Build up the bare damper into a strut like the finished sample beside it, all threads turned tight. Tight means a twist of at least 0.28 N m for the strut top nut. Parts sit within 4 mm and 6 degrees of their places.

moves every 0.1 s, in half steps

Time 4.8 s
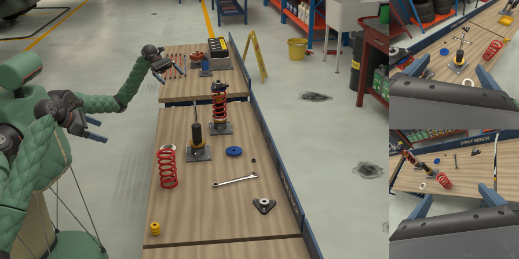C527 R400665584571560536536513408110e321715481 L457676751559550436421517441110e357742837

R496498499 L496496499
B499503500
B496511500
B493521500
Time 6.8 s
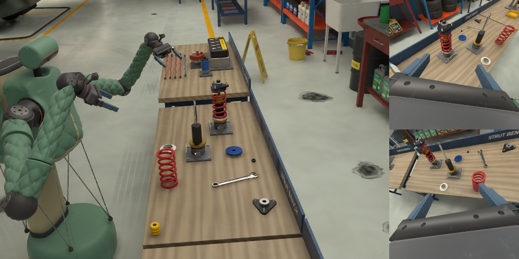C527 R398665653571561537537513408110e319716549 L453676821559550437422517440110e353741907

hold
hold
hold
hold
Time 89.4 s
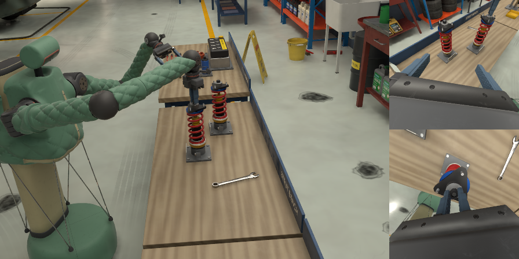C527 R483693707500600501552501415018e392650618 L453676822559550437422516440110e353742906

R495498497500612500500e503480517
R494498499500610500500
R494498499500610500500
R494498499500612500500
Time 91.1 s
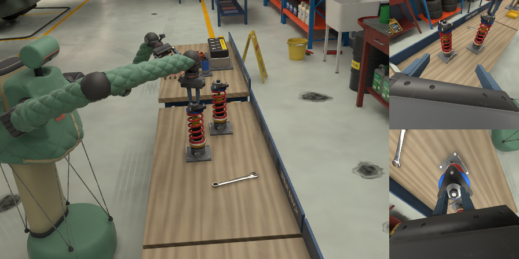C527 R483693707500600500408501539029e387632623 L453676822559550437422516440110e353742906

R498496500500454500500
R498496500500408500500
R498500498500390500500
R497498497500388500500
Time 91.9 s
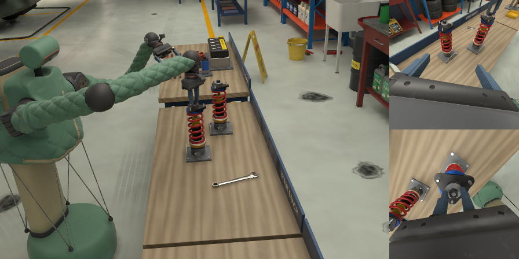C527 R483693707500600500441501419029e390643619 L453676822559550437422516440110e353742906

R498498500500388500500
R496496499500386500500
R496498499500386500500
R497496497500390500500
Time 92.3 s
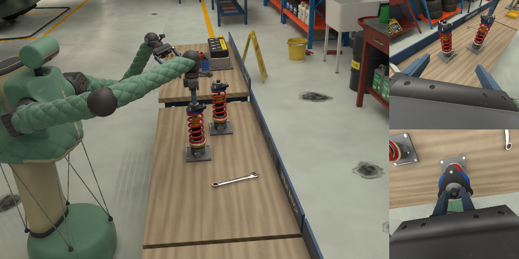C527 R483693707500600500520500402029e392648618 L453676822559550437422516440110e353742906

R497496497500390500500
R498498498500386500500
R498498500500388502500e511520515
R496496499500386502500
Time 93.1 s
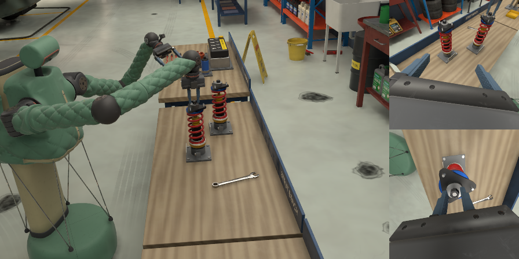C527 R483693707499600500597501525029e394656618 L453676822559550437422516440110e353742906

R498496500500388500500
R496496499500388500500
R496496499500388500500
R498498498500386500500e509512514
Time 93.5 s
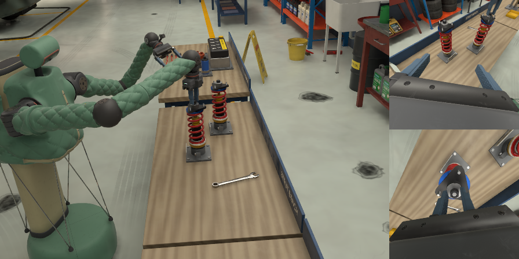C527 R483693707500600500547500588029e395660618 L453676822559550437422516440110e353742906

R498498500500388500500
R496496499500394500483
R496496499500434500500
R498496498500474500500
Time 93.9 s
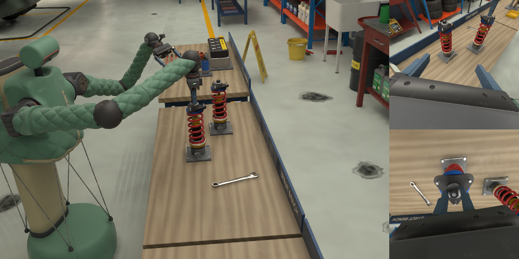C527 R483693707500600500481500598019e395661618 L453676822559550437422516440110e353742906

R498498498
R498498500500508500500
R498498500500546500493
R498498500500586500504
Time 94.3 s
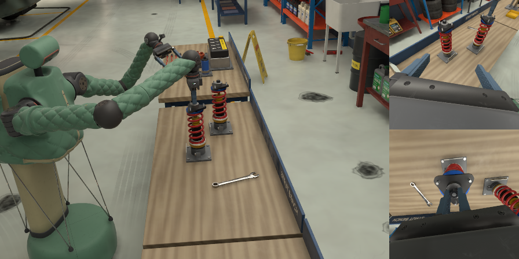C527 R483693707500600500492500600018e395661618 L453676822559550437422516440110e353742906

R498498498500606500500
R497498497500610500500
R497498497498612500500
R497498497498614500500
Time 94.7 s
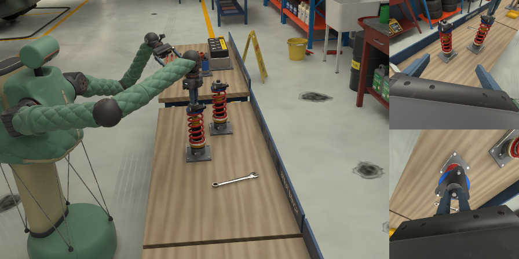C527 R483693707499600500564500577018e395659618 L453676822559550437422516440110e353742906

R497498497500614500500e503488513
R497498497500612500500
R497498497500610500500
R497498497500608500500
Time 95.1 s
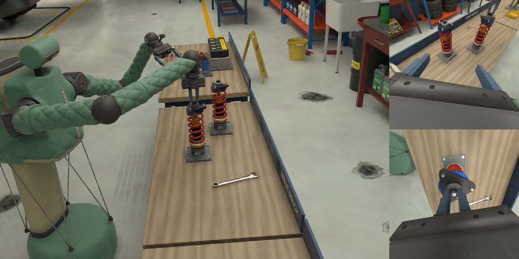C527 R483693707499600500600501506018e394656618 L453676822559550437422516440110e353742906

R497498497498610500500
R497498497498614500500
R495498497500612500500e501484513
R495498497500610500500
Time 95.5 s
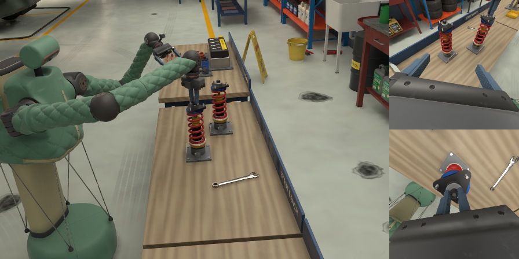C527 R483693707500600501574501433018e393652618 L453676822559550437422516440110e353742906

R495498497500612500500
R495498497500610500500
R494498499500610500500
R494498499500610500500
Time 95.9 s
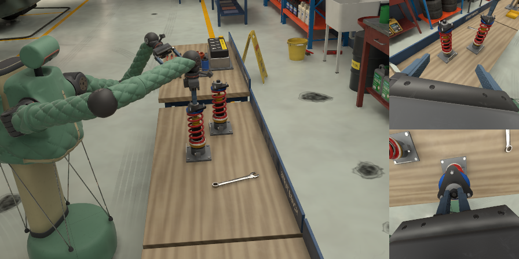C527 R483693707500600501503501400018e392648618 L453676822559550437422516440110e353742906

R494498499500612500500e502478519
R494498499500610500500
R494498499500612500500
R494498499500610500500
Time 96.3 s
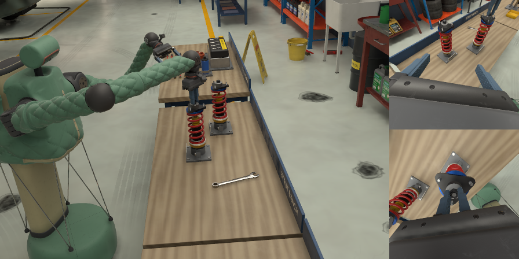C527 R483693707501600500430501429018e390642619 L453676822559550437422516440110e353742906

R496498499500612500500
R496498499500612500500
R496498499500612500500
R496498499500602500511e500476527
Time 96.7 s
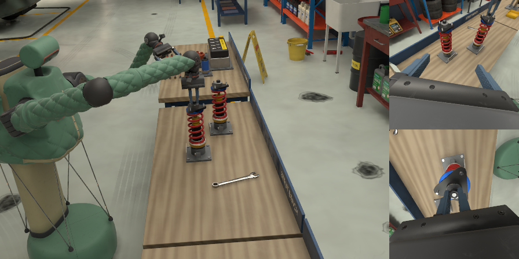C527 R483694707501600500400501503018e389637621 L453676822559550437422516440110e353742906

R496498499500564500500
R496498499500528500500
hold
hold
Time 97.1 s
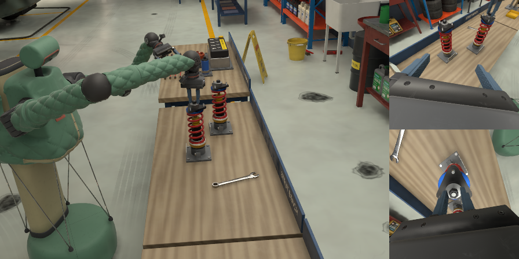C527 R483694707500600500405500532029e388634622 L453676822559550437422516440110e353742906

hold
hold
hold
hold
R498498500500454500500
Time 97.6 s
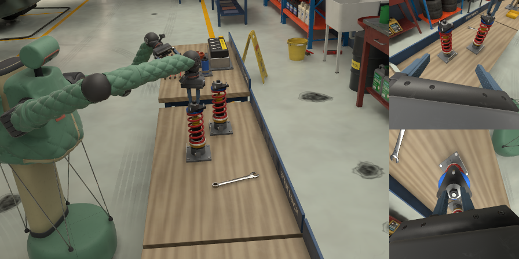C527 R483694707500600500404500529029e388634622 L453676822559550437422516440110e353742906

R498498500500408500500
R498498498500388500500
R497496497500388500500
R496496499500390500500
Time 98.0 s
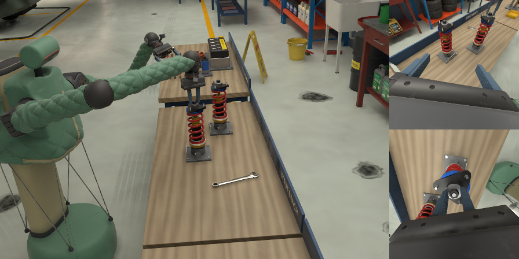C527 R483694707500600500413500451029e389640620 L453676822559550437422516440110e353742906

R496496501500386500500
R498498500500386500500
R497498497500386500500
R497498497500386500500e516530510
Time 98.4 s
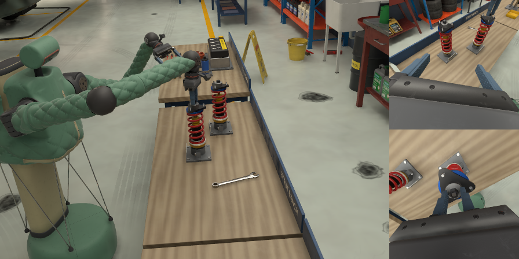C527 R483694707500600500476500403029e391646619 L453676822559550437422516440110e353742906

R496496499502388500500
R496496499502386500500
R497498497500386500500
R498496498500386500500
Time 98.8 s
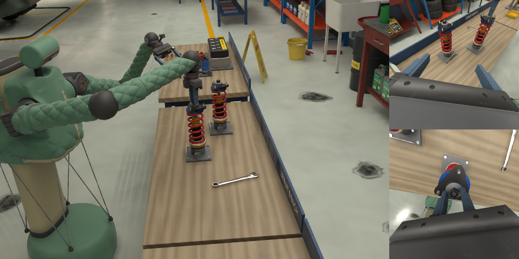C527 R483694707500600500555501417029e392651618 L453676822559550437422516440110e353742906

R498498500500386500500e513522515
R498498500500388500500
R496496499500386500500
R496496499500388500500
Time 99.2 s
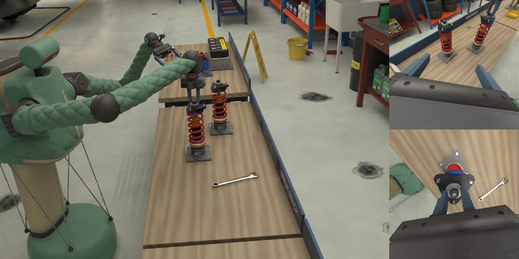C527 R483693707499600500599501484029e394654618 L453676822559550437422516440110e353742906

R496498499500388500500
R497498497500388500500
R498496498500386500500
R496498499500388502500
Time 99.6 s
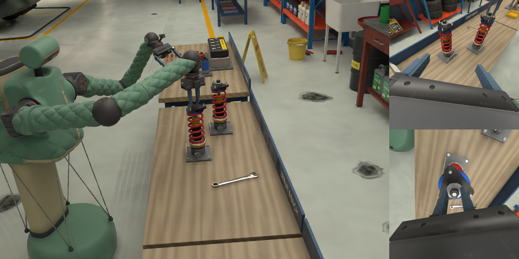C527 R483694707500600500579501561029e395658618 L453676822559550437422516440110e353742906

R496498499500388502500e509514514
R498496500500388500500
R498496498500386500500
R496498499500388500500
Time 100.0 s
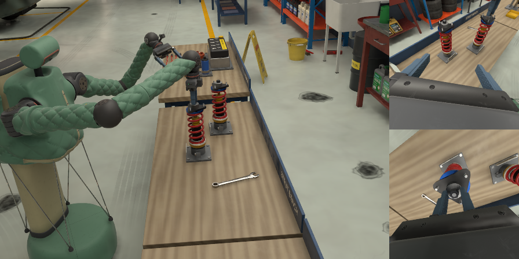C527 R483694707500600499510501599029e395660618 L453676822559550437422516440110e353742906

R496498499500394500483
R498496498500432500500
hold
hold
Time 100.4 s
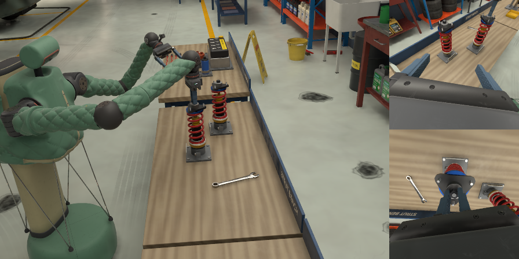C527 R483694707500600499470501595018e396662618 L453676822559550437422516440110e353742906

R498496500500510500500
R498496500500548500494
R498496500500588500500
R498496500500608500500
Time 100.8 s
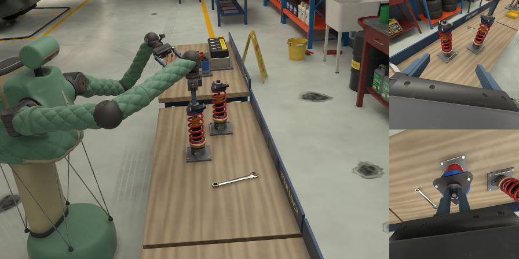C527 R483694707500600499511501599018e395661618 L453676822559550437422516440110e353742906

R498496498500616500500e503490513
R498496498500616498500
R498496498500620498500
R497498497500618498500
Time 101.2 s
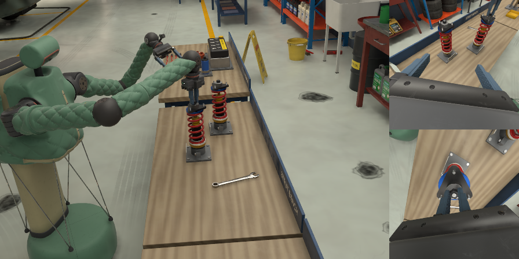C527 R483694707499600500581501558018e395659618 L453676822559550437422516440110e353742906

R497498497500616500500
R497498497500616500500
R497498497500618500500e501484513
R497498497498616500500
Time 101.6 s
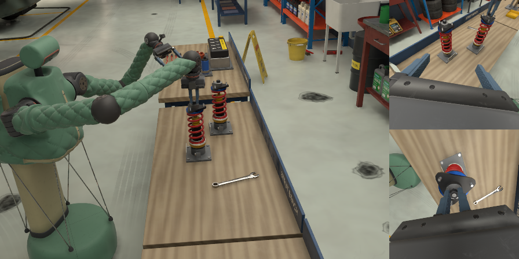C527 R483694707499600501598501479018e394655618 L453676822559550437422516440110e353742906

R497498497498614500500
R495498497500616500500
R495498497500612500500
R495498497500614500500
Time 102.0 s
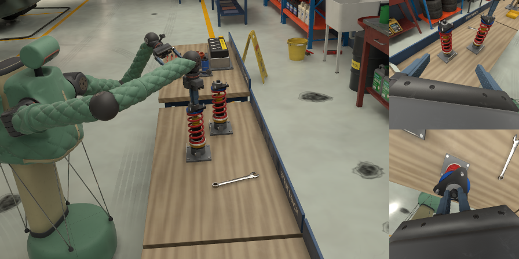C527 R483694707500600501551501414018e393652618 L453676822559550437422516440110e353742906

R495498497500616500500
R494498499500618500500e501482515
R494498499500616500500
R494498499500616500500
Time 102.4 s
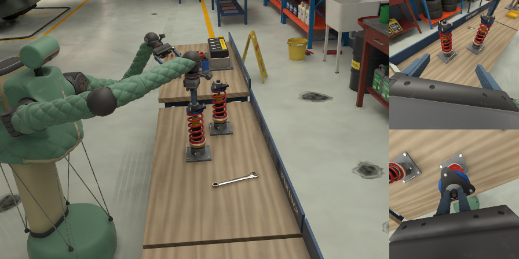C527 R483694707501600501471501404018e391647618 L453676822559550437422516440110e353742906

R494498499500614500500
R494498499500616500500
R494498499500614500500e501476523
R494498499500616500500
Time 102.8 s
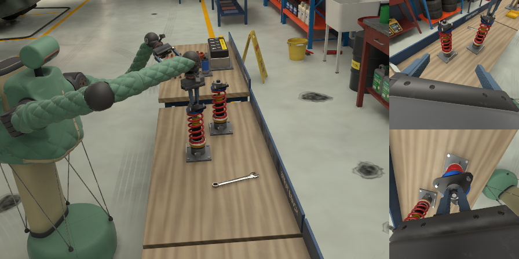C527 R483694707501600500410501457018e390641619 L453676822559550437422516440110e353742906

R496498499500616500500
R496498499500616500500
R496498499500610500511
R496498499500570500500
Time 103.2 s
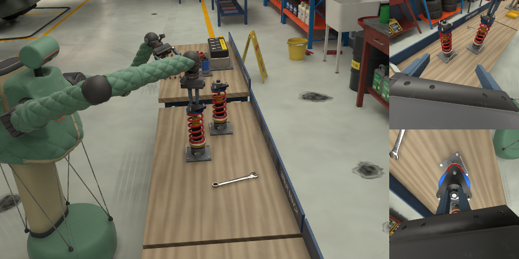C527 R483694707501600500406501534029e388635621 L453676822559550437422516440110e353742906

R496496499500528500500
hold
hold
hold
hold
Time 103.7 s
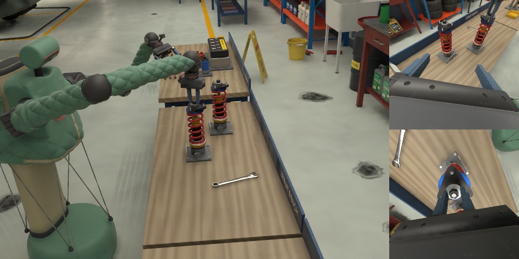C527 R483694707501600500408501539029e388634622 L453676822559550437422516440110e353742906

hold
R498498500
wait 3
R497496497500456500500
R497496497500414500500
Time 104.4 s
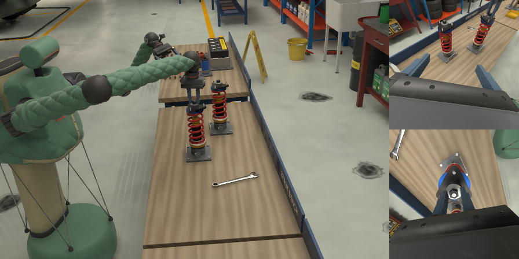C527 R483694707501600500402501518029e388635621 L453676822559550437422516440110e353742906

R498498500500396500500
R498498500500394500500
R496498499500392500500e517532506
R496498499500392500500
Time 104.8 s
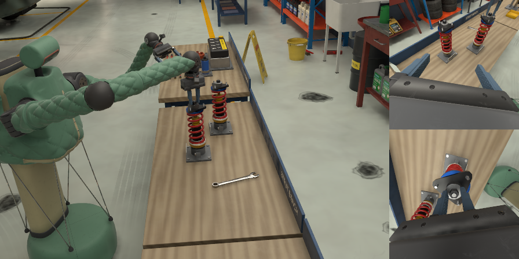C527 R483694707501600500417501445029e390641619 L453676822559550437422516440110e353742906

R496496499500390500500
R498496500500392500500
R498498498500392500500
R497498497500394500500
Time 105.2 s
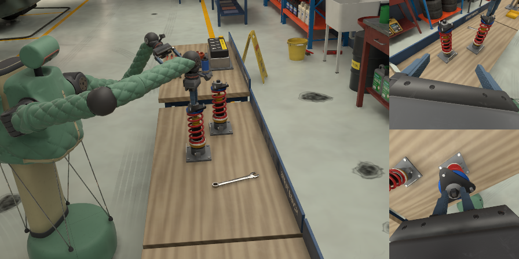C527 R483694707500600501480501402029e391647618 L453676822559550437422516440110e353742906

R496498499500392500500
R496496499500390500500
R496496499500392500500e514522513
R497498497500392500500
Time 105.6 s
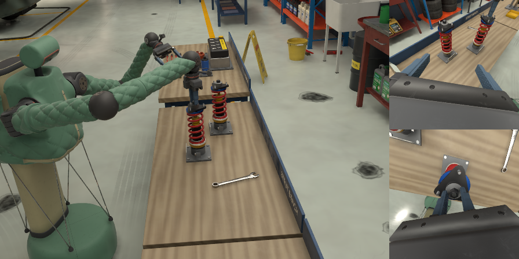C527 R483694707500600500555500417029e393651618 L453676822559550437422516440110e353742906

R496496499500394500500
R498496498500394502500
R498498498500394502500
R496498499500392500500
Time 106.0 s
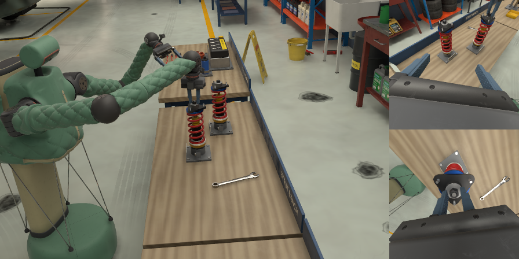C527 R483694707499600500598501480029e394655618 L453676822559550437422516440110e353742906

R496498499500392500500
R496496499500394500500
R496496499502394500500e511516515
R498498500502398500480
